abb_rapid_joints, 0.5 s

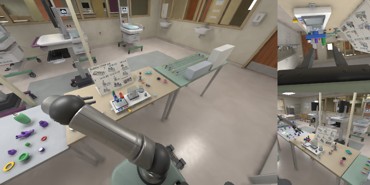R joints -42 52 -11 76 -51 93 -47, 582 160 180, 14 -92 -36, 99 14 2, 46. Torso joints 490. Base. Camera 2 107 706, 61 -38 -69, -52 -85 0
MoveAbsJ [-41.9,51.6,-10.5,76.3,-50.7,92.6,-47.5], vmax, fine, tool0;
g_MoveTo 45.8;
Set_torso [490.4];
Set_base [0.0,0.0,0.0];

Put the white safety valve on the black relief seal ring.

MoveAbsJ [-37.7,62.3,-7.4,68.2,-38.0,93.9,-39.0], vmax, fine, tool0;
Set_base [0.0,0.2,0.0];
